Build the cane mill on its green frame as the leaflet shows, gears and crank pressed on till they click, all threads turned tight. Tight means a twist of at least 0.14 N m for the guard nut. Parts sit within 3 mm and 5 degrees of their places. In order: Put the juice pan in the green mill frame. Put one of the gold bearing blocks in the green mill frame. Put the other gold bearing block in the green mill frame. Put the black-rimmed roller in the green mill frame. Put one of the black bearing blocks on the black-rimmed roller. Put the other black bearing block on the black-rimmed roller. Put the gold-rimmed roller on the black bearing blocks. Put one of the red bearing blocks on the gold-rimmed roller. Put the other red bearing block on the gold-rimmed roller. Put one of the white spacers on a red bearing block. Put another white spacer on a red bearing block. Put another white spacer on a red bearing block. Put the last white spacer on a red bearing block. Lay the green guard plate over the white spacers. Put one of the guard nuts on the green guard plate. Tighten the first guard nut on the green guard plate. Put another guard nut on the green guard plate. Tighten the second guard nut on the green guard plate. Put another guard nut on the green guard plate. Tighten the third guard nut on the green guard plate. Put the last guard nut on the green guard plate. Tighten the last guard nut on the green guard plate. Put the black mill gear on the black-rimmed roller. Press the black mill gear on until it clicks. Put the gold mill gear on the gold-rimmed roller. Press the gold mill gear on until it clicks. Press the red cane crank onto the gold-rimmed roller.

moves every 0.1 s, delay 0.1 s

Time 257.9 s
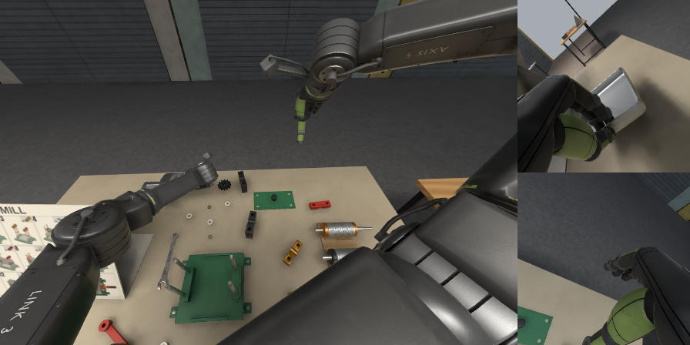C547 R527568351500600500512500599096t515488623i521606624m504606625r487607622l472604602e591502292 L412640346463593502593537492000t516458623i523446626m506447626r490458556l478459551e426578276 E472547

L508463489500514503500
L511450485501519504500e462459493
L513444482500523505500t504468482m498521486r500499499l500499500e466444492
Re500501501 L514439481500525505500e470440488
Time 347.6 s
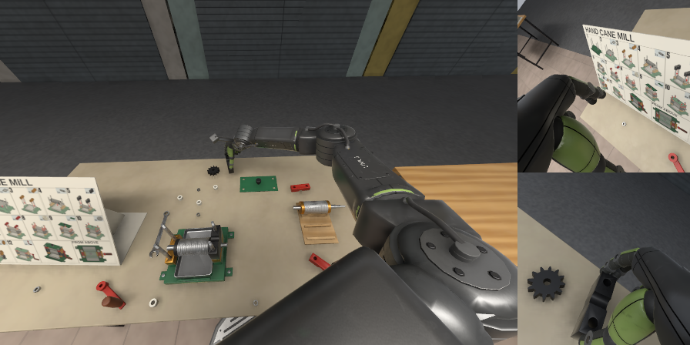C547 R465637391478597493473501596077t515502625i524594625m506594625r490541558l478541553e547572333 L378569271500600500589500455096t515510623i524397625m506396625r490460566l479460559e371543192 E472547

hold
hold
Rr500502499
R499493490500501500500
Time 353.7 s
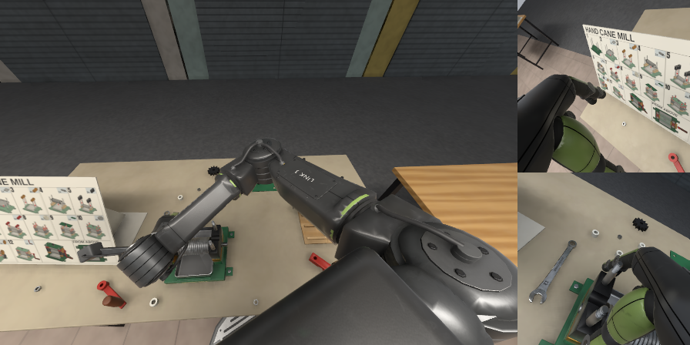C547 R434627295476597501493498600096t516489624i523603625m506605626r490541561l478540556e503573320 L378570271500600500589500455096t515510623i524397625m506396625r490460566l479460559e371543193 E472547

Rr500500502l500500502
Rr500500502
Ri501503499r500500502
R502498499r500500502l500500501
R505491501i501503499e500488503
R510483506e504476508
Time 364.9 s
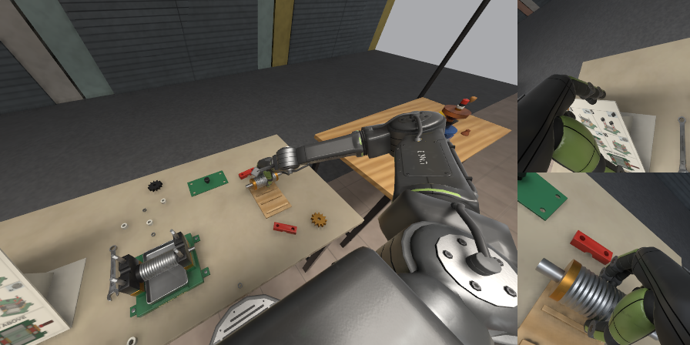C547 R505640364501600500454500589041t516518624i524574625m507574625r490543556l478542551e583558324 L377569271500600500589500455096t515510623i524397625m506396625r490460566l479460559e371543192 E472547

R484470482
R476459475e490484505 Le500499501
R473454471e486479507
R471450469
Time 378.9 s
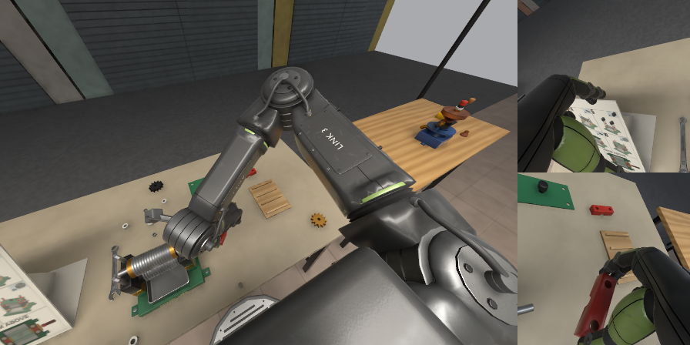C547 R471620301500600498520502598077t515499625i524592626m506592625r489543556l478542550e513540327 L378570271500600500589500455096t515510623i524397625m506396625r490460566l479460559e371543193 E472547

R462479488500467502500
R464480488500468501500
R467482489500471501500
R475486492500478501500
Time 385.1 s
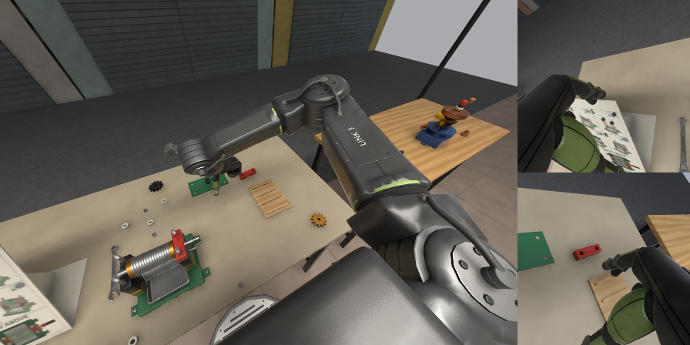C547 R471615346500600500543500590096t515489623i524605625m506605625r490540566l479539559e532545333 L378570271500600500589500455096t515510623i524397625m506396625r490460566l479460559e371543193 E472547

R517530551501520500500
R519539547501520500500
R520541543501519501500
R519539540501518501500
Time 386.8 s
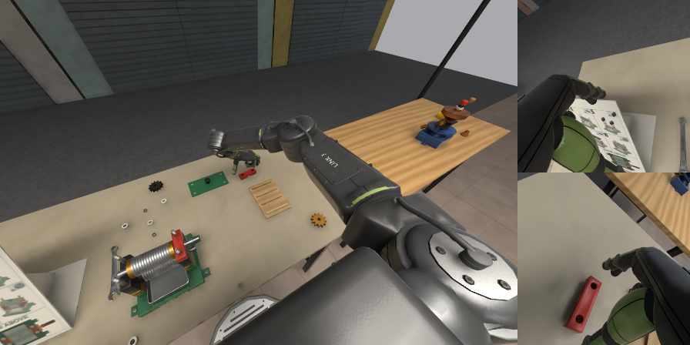C547 R483642383500600500583500555096t515489623i524605625m506605625r490540566l479539559e523566331 L378570271500600500589500455096t515510623i524397625m506396625r490460566l479460559e371543192 E472547

hold
R504508502499501500500
R506517505
R506522504499501500500
R505521503
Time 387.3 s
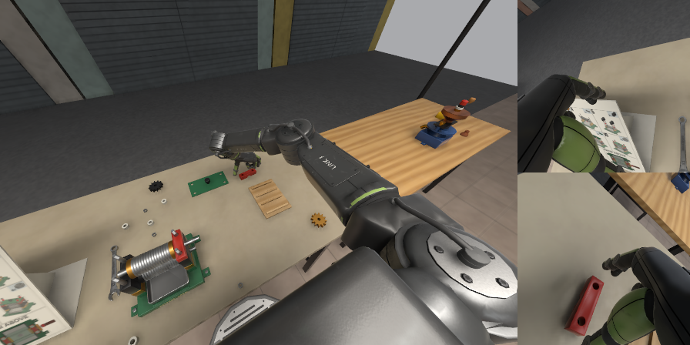C547 R484645384500600499584500554096t515489623i524605625m506605625r490540566l479539559e522568330 L378570271500600500589500455096t515510623i524397625m506396625r490460566l479460559e371543192 E472547

R503516501500501500500
R502509500
R501503499
hold
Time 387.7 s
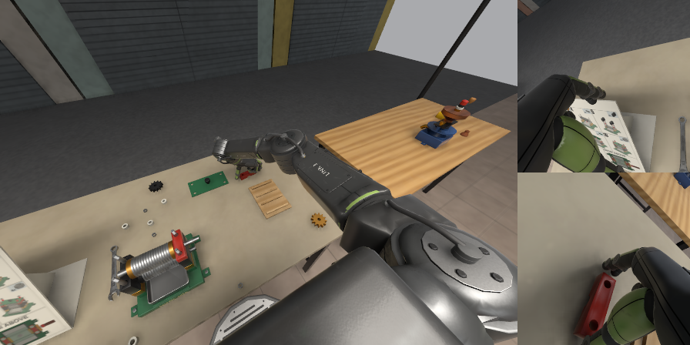C547 R485653385500600499585500553096t515489623i524605625m506605625r490540566l479539559e519573328 L378570271500600500589500455096t515510623i524397625m506396625r490460566l479460559e371543192 E472547

hold
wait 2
R502499499
hold
R502498499
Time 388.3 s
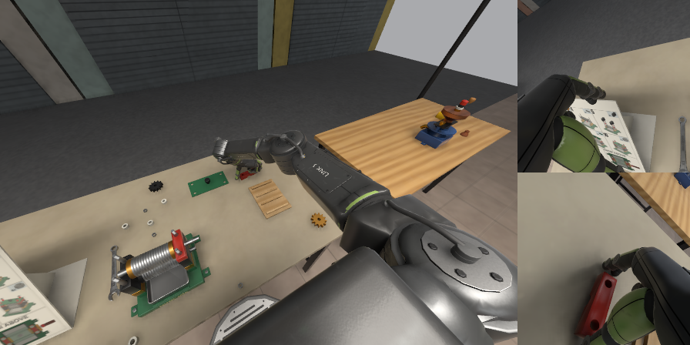C547 R485653385500600499585500553096t515489623i524605625m506605625r490540566l479539559e519574328 L378570271500600500589500455096t515510623i524397625m506396625r490460566l479460559e371543192 E472547

hold
hold
Rt500505501i500495501m500496500
hold
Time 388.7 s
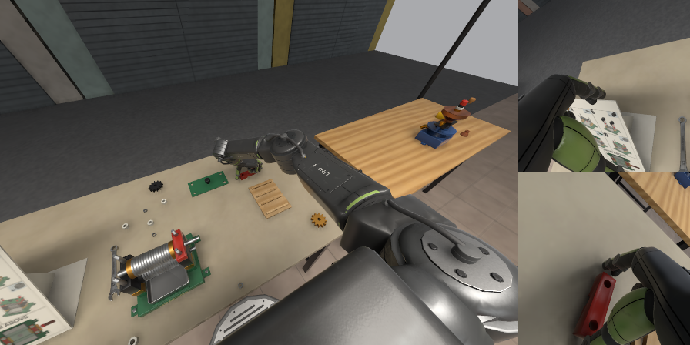C547 R486653385500600499585500553096t515489623i524605625m506605625r490540566l479539559e520573328 L378570271500600500589500455096t515510623i524397625m506396625r490460566l479460559e371543192 E472547

Rt500507501i500496500m500495500
Rt500505500i500501499m500495500
Rt500505500i500507498m500495500
Rt500499500m500495500
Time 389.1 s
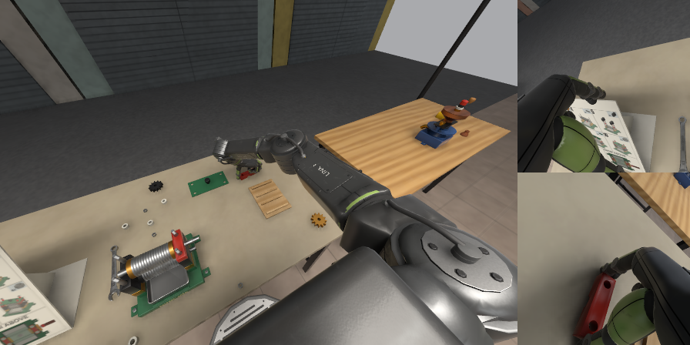C547 R486653385500600499585500553087t515496624i524596627m506599625r490540566l479539559e520573328 L378570271500600500589500455096t515510623i524397625m506396625r490460566l479460559e371543192 E472547

Rm500495500
Rm500495500
Rt500501500m501500500
Rt500520502i500492502m500492500r500500498l500500499
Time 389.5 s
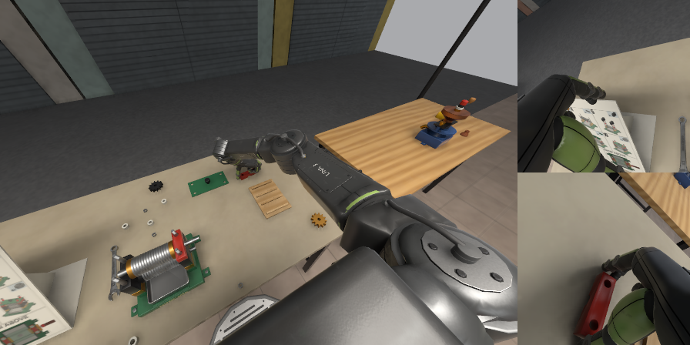C547 R486653385500600499585500553089t515495624i524603625m506594625r490540566l479539559e520573328 L378570271500600500589500455096t515510623i524397625m506396625r490460566l479460559e371543192 E472547

Rt501539499i499482504m500483498r500500497l500500497
Rt503551493i499476503m499475496
Rm500474496r500500497l501501497
R502495500t502549492i499480502m500473495r500500497
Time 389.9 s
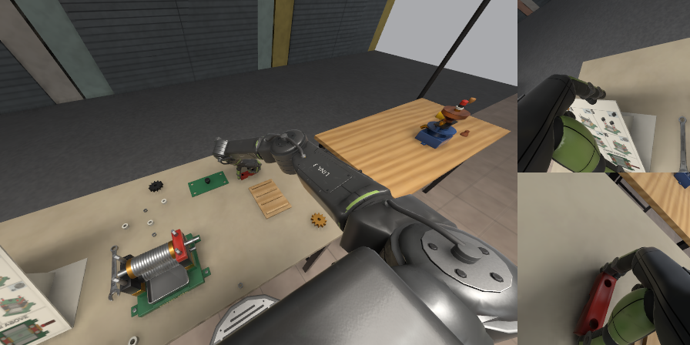C547 R485653385500600499585500553079t515501625i523596627m506594625r490540564l478539557e520573328 L378570271500600500589500455096t515510623i524397625m506396625r490460566l479460559e371543192 E472547

R502490500t502548492l501501498
R501483499r500500497l500500498
R501480499
R502482499r500501497l500500498
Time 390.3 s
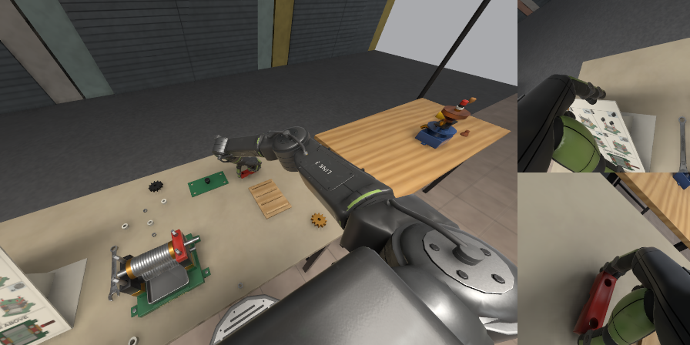C547 R485650385500600499585500553078t516502625i523596627m507594625r490540560l479541554e521571329 L378570271500600500589500455096t515510623i524397625m506396625r490460566l479460559e371543192 E472547

R502486499
R501492499
Rr500501498l500501499
hold
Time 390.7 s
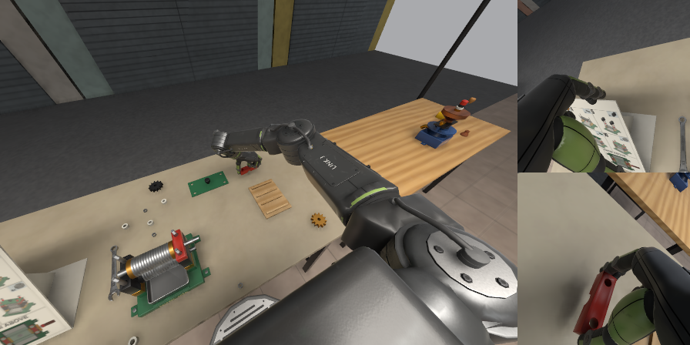C547 R486644385500600499585500553078t516502625i523596627m507594625r490541558l478541552e523568331 L378570271500600500589500455096t515510623i524397625m506396625r490460566l479460559e371543192 E472547

hold
R502494499r500502499l500501499
R502491499
R501492500
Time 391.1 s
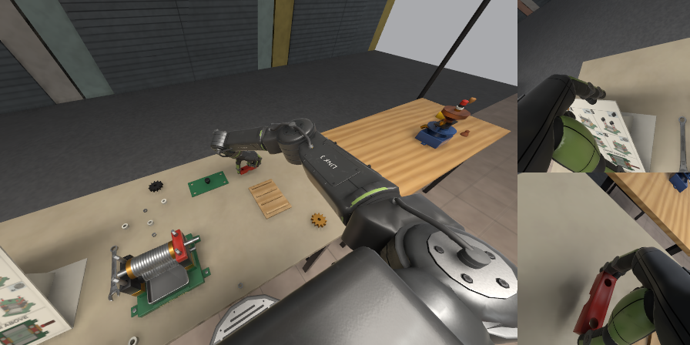C547 R486643385500600499585500553078t516502625i523596627m507594625r490542556l478542551e523567331 L378570271500600500589500455096t515510623i524397625m506396625r490460566l479460559e371543192 E472547

hold
hold
hold
B498504500
B493514500
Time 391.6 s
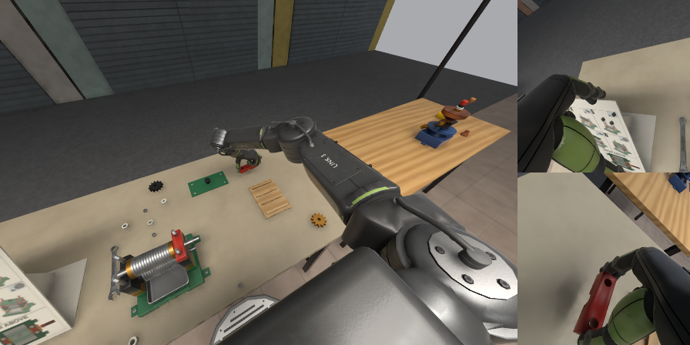C547 R485642385500600499585500553078t516502625i523596627m507594625r490543556l478542551e523566331 L378570271500600500589500455096t515510623i524397625m506396625r490460566l479460559e371543192 E472547

B486527500
B480539501
B477544501
B478542501
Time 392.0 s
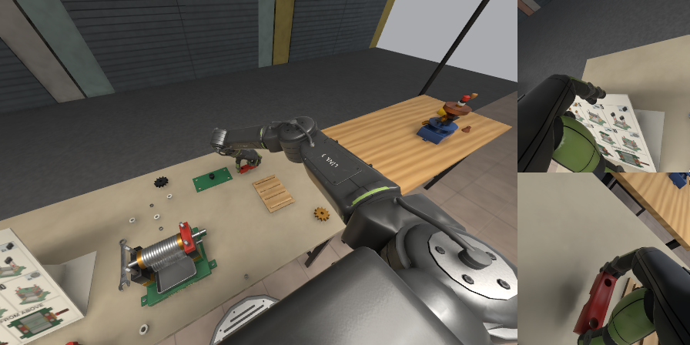C547 R485643383500600498585501553078t516502625i523596627m507594625r490543556l478542551e522566329 L377570270499600499589500455096t515510623i524397625m506396625r490460566l479460559e369543189 E472547

B482534501
B489522500
hold
Rt501548493i499481502
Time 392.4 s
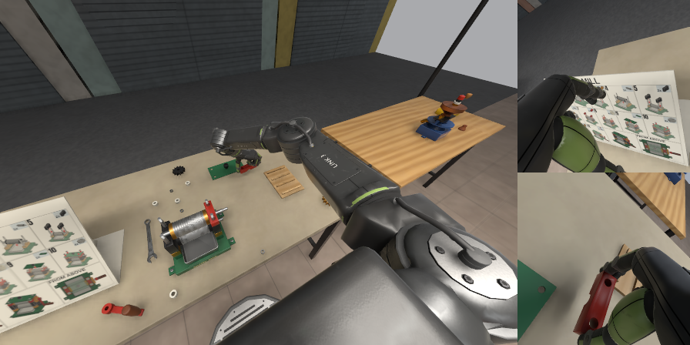C547 R486641386501600499585500553078t516502625i523596627m507594625r490543556l478542551e525567334 L378571272500600501589500455096t515510623i524397625m506396625r490460566l479460559e373543196 E472547

hold
hold
hold
hold
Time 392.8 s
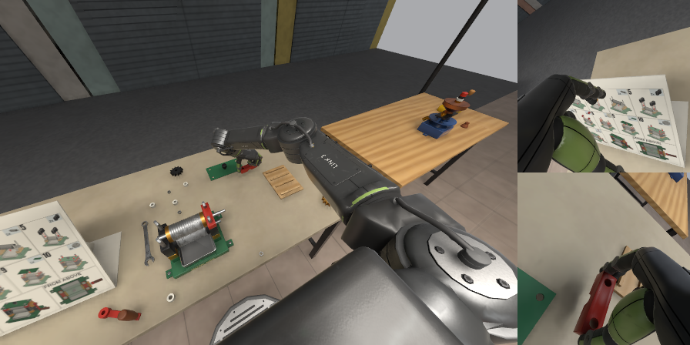C547 R485643384500600498585501553078t515502625i524596627m507594625r490543556l478542551e523566329 L378570271500600499589500455096t515510623i524397625m506396625r490460566l479460559e370543191 E472547

hold
hold
hold
hold
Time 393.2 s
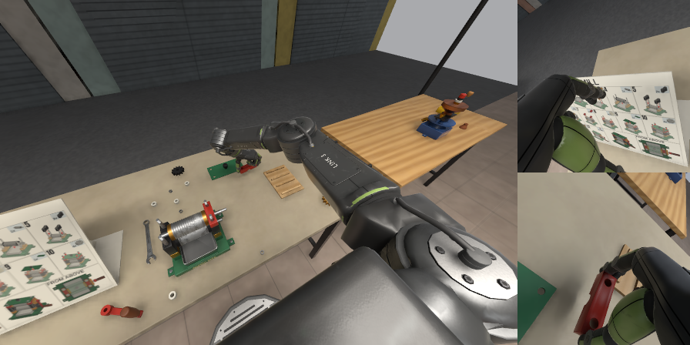C547 R486642385500600499585500553078t515502625i524596627m507594625r490543556l478542551e524566331 L378570271500600500589500455096t515510623i524397625m506396625r490460566l479460559e371543193 E472547

R493489487500493500500
R482479473500486500500
R471473465500479501500
R463473463500475501500
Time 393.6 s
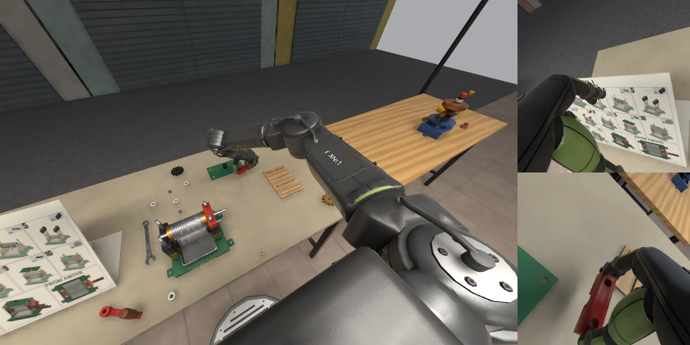C547 R482638379501600499579500562078t515502625i524596627m507594625r490543556l478542551e526562332 L378570271500600500589500455096t515510623i524397625m506396625r490460566l479460559e371543192 E472547

R455475465500472501500
R450477467500470501500 L501499500
R451478467500469500500
R455478464499470501500
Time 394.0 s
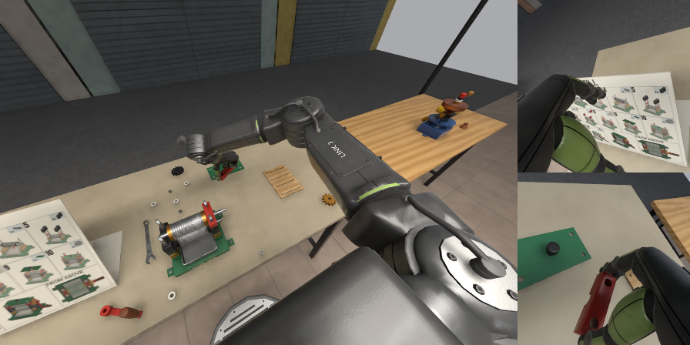C547 R462628365500600500547500588078t515502625i524596627m507594625r490543556l478542551e523554332 L378570271500600500589500455096t515510623i524397625m506396625r490460566l479460559e371543192 E472547

R463479458499473501500
R473481451500476501500
R480482444500477501500
R485483440499478501500
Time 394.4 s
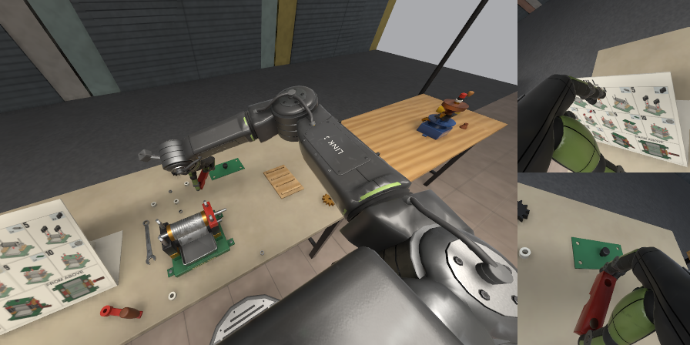C547 R446620346500600499506501600078t515502625i524596627m507594625r490543556l478542551e518548330 L378570271500600500589500455096t515510623i524397625m506396625r490460566l479460559e371543192 E472547

R487484439499479501500
R487484440499479501500
R488485443499480500500
R489485447500482500500
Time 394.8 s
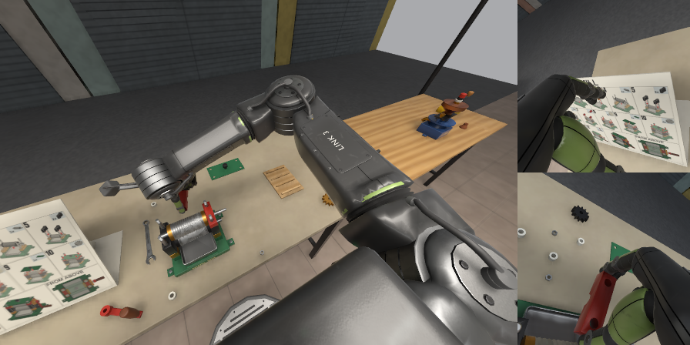C547 R439613320499600499473501596078t515502625i524596627m507594625r490543556l478542551e514543327 L378570271500600500589500455096t515510623i524397625m506396625r490460566l479460559e371543193 E472547

R492489460500486500500
R495492474499491500500
R499495488499496501500
hold
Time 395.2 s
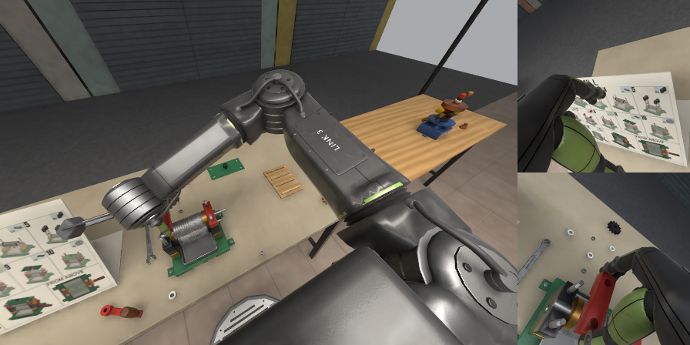C547 R434609303500600498453502588078t515502625i524596627m507594625r490543556l478542551e508540324 L378570271500600500589500455096t515510623i524397625m506396625r490460566l479460559e371543193 E472547

R502499500500500500500
hold
R501498499
hold
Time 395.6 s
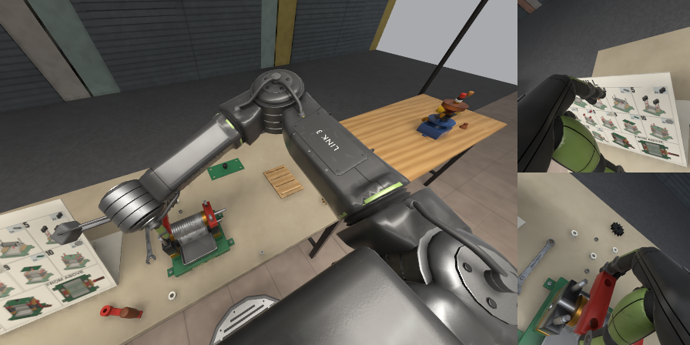C547 R434609301500600498452502588078t515502625i524596627m507594625r490543556l478542551e507539323 L378570271500600500589500455096t515510623i524397625m506396625r490460566l479460559e371543193 E472547

Rt503547493i499482502m499472496
hold
R498499499
R493499495501501499500
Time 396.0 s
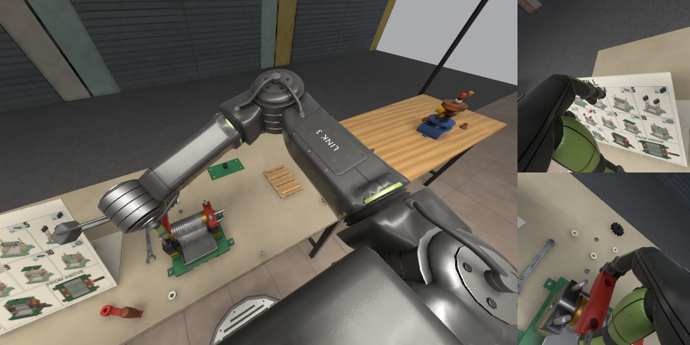C547 R434608301500600498452502588078t515501625i524596627m506594625r490543556l478542551e507539324 L378570271500600500589500455096t515510623i524397625m506396625r490460566l479460559e371543193 E472547

R490500492502501498500
R491502493502501499500e485508492
R495504496501501500500e491514497
R499506498e496513500
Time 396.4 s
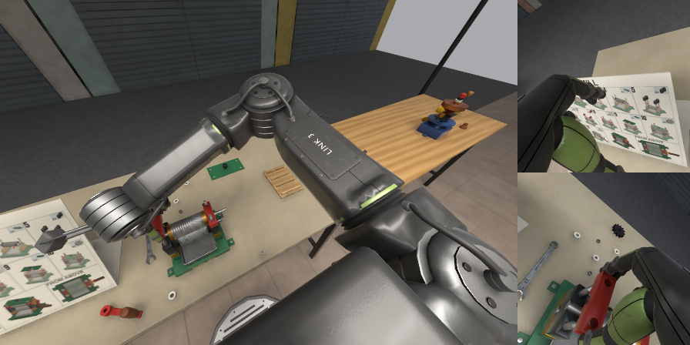C547 R430609299502600500454501589078t516501625i524596627m506594625r490543556l478542551e502541321 L378570271500600500589500455096t515510623i524397625m506396625r490460566l479460559e371543193 E472547

R501505500e498513501
R502504500e500513502
R501501500e500509501
R501500499
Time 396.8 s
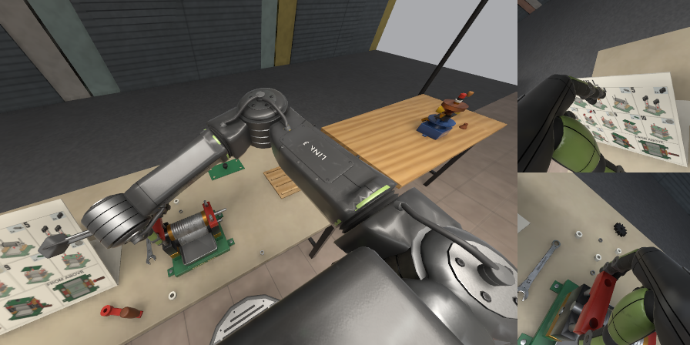C547 R430612299502600500454501589078t516501625i524596627m506594625r490543556l478542551e501547321 L378570271500600500589500455096t515510623i524397625m506396625r490460566l479460559e371543193 E472547

hold
hold
hold
R502502500
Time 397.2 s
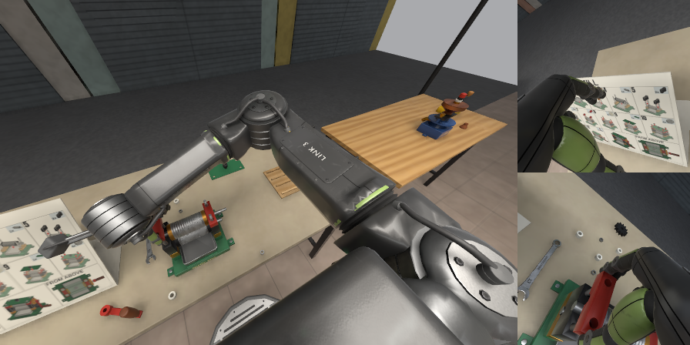C547 R430612299502600500454501589078t516501625i524596627m506594625r490543556l478542551e501547321 L378570271500600500589500455096t515510623i524397625m506396625r490460566l479460559e371543193 E472547

R502506499501500500500e498512500
R502511499e500522502
R502514499500499500500e500525501
R502514500t501547492e502525501
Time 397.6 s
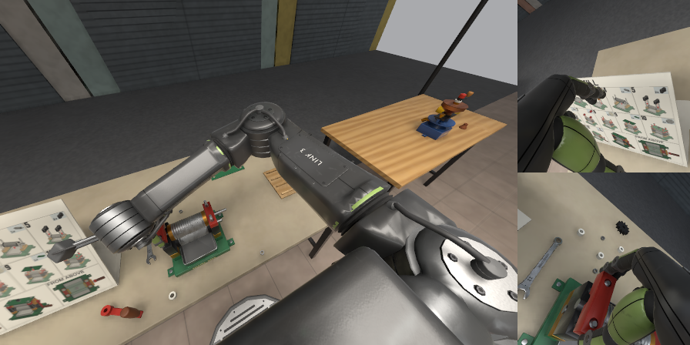C547 R430617299502600501454500589078t516501625i524596627m506594625r490543556l478542551e501553322 L378570271500600500589500455096t515510623i524397625m506396625r490460566l479460559e371543193 E472547

R502512499e501519500
R501507499
R501506499t501536497i499487502m500478498
Rt500512501i500495501m500493500
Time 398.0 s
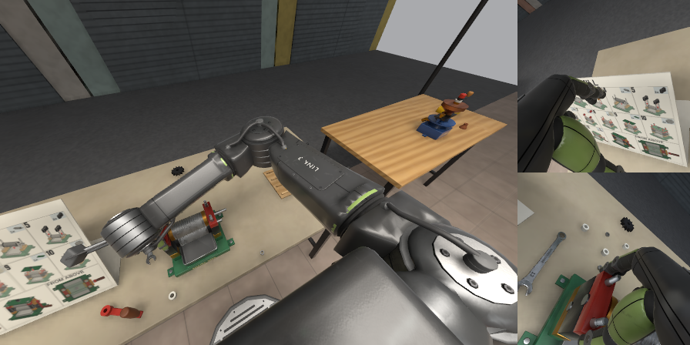C547 R430622299502600501453500588078t515502625i524596627m506594625r490543556l478542551e502561322 L378570271500600500589500455096t515510623i524397625m506396625r490460566l479460559e371543193 E472547

R502499500t500499500i500501500m500501500
Rt500497500i500502499m500503500
Rt500496500m500505500
Rt500493499i500504499m500509500r500498504l501498503
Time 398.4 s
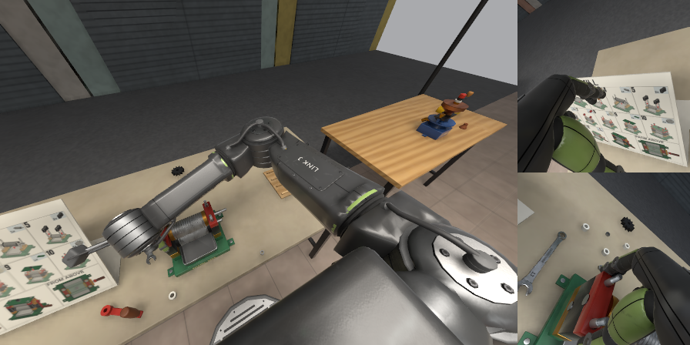C547 R430623299502600501453500588085t515497625i524598627m506596626r490543556l478542551e502561322 L378570271500600500589500455096t515510623i524397625m506396625r490460566l479460559e371543193 E472547

Rt500492499i500508498l501497505
Rt500495499i500510497r500498507l501497505
Ri500505498r500500504l500499504
Ri500501500r500500502l500500504
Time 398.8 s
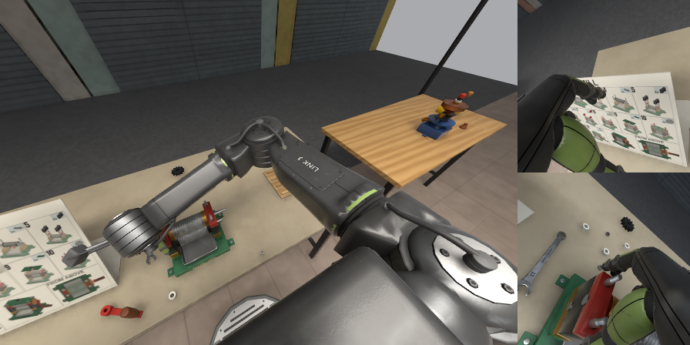C547 R430623299502600501453500588096t515489623i524605625m507605626r490541562l479539556e502561322 L378570271500600500589500455096t515510623i524397625m506396625r490460566l479460559e371543193 E472547

Rr500500502
Rr500499503
Rr500500502
R501498500r500500502
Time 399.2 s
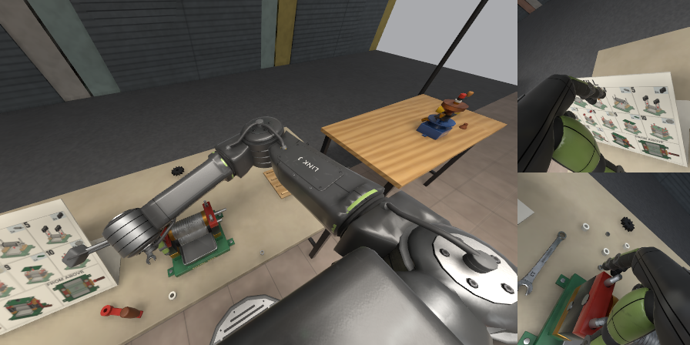C547 R430623299502600501453500588096t515489624i523605625m507605626r490540565l478539559e502561322 L378570271500600500589500455096t515510623i524397625m506396625r490460566l479460559e371543193 E472547

R500492503500499500500
R499485508500497500500
R495484520501493500500
R492487534500490501500
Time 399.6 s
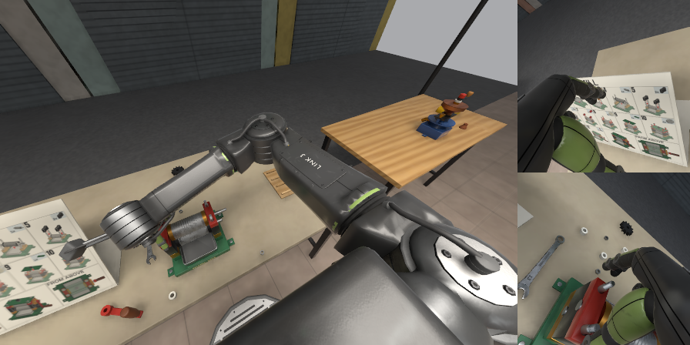C547 R429619302502600501450500587096t515489624i523605625m507605626r490540566l478539559e503559323 L378570271500600500589500455096t515510623i524397625m506396625r490460566l479460559e371543193 E472547

R489492546500486501500
R487497554500483501500t500505501i500494501m500495500
R487505553500483501500t500511501i500487501m500489500
R488512550500484501500t500514500i500487500m500489499
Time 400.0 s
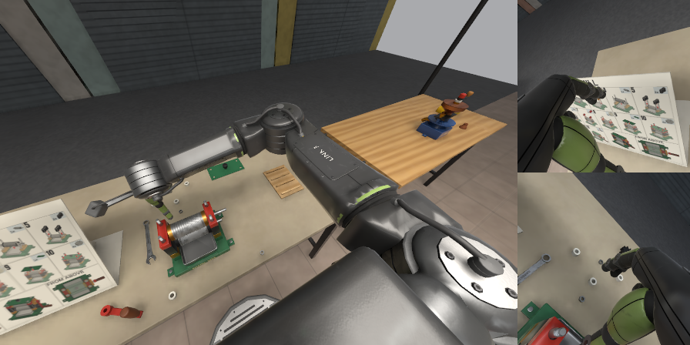C547 R423617322502600501432501574094t515492624i523600626m506602626r490540566l478539559e511556327 L378570271500600500589500455096t515510623i524397625m506396625r490460566l479460559e371543193 E472547

R489524543500486501500t500512500i500490500m500489500
R491535537500488502500t500511500i500490500m500488500
R493542530500490502500t500513500i500489500m500488500
R495542525500492501500t500513500i500490500m500488500
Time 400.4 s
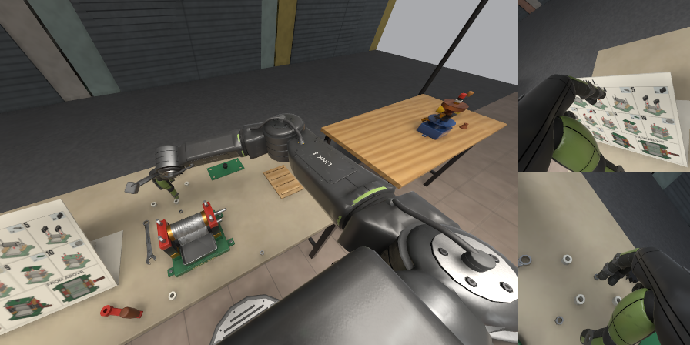C547 R418629341500600500419501559062t515508625i523585626m506586625r490540566l478539559e514562328 L378570271500600500589500455096t515510623i524397625m506396625r490460566l479460559e371543193 E472547

R496533517500494501500t500511500i500489500m500488500
R497521510500496501500t500507500i500495500m500495500
R500510504t500502500i500495500m500495500
Rt500498500i500498500m500499500
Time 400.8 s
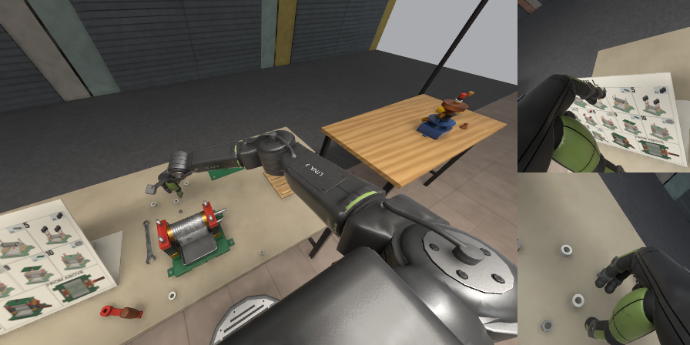C547 R416641348500600499414500552038t515521625i523574626m506574625r490540566l478539559e511571325 L378570271500600500589500455096t515510623i524397625m506396625r490460566l479460559e371543192 E472547

Rt501510498i500492499m500493499r500500499
Rt500501500i500499500m500499500r499500500
Rt501513497i500494498m500493498r500500498l501500499
Rt499497500i500503500m500502500r500500501l500500501
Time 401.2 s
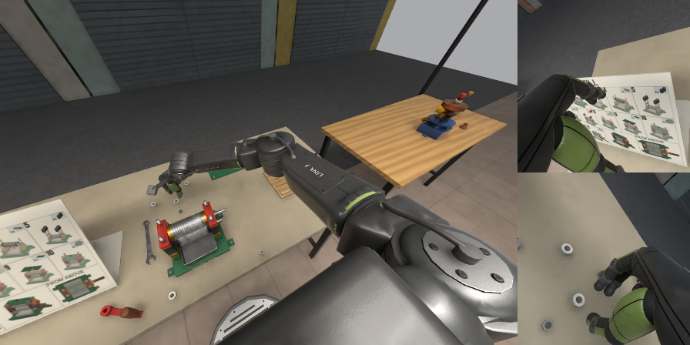C547 R416642348500600499414500552030t515525624i523569625m506570625r490540566l478539559e510572325 L378570271500600500589500455096t515510623i524397625m506396625r490460566l479460559e371543193 E472547

R500499499t499496501r500500501l500500501
hold
Rt500497501
R502498499
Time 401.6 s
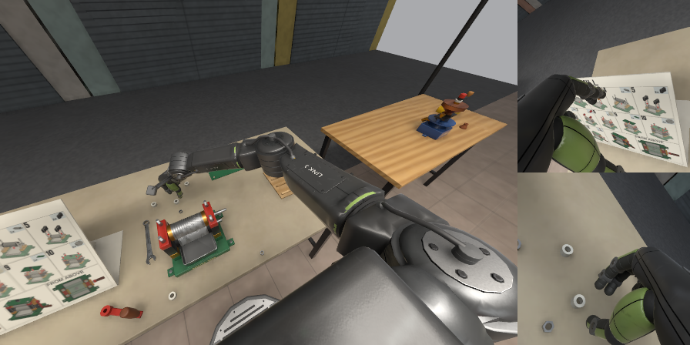C547 R416642348500600499414500552034t515522624i523571625m506571625r490540566l478539560e510572325 L378570271500600500589500455096t515510623i524397625m506396625r490460566l479460559e371543193 E472547

hold
hold
R498509498501500500500
R494519497
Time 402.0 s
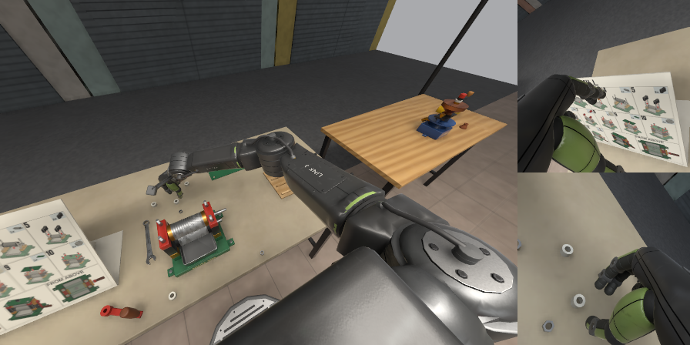C547 R416642348500600500414500552034t515522625i523571625m506571625r490540566l478539560e510572325 L378570271500600500589500455096t515510623i524397625m506396625r490460566l479460559e371543193 E472547

R493523497
R495522497
R499517498
R501509499501499500500
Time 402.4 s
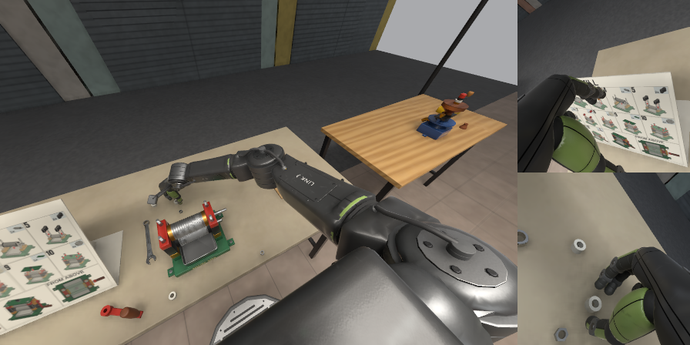C547 R413653347500600500414500552034t515522625i523571625m506571625r490540566l478539560e505578320 L378570271500600500589500455096t515510623i524397625m506396625r490460566l479460559e371543193 E472547

R502503500
R501500499500500500500
hold
hold
